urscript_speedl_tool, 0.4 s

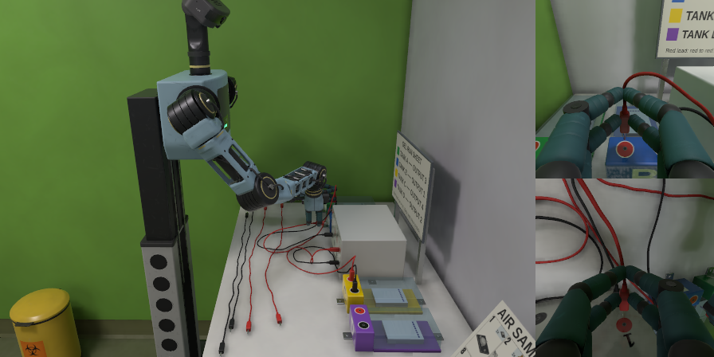R 150 665 1359, 4 96 29, 2 -29 96, 0, tips 19 -4 130, 19 6 132, -19 10 131, -19 -12 130. L 246 629 1535, 100 4 -4, -4 1 -100, 0, tips 19 4 131, 19 -8 131, -19 -11 130, -19 11 130. Base. Camera 763, -1 34 94, 100 2 0

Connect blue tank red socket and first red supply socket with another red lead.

speedl(in_tool([-0.032, 0.000, 0.001, 0.00, 0.00, 0.00]), a=5) # right
rq_move(255) # right
set_thumb([0.000, 0.000, 0.000]) # right
set_index([0.000, 0.000, 0.000]) # right
set_middle([0.000, 0.000, 0.000]) # right
set_ring([0.000, 0.000, 0.000]) # right
speedl(in_tool([-0.035, 0.002, -0.003, 0.00, 0.00, 0.00]), a=5) # left
rq_move(255) # left
set_thumb([0.000, 0.000, 0.000]) # left
set_index([0.000, 0.000, 0.000]) # left
set_middle([0.000, 0.000, 0.000]) # left
set_ring([0.000, 0.000, 0.000]) # left
set_base([0.000, 0.000, 0.000])
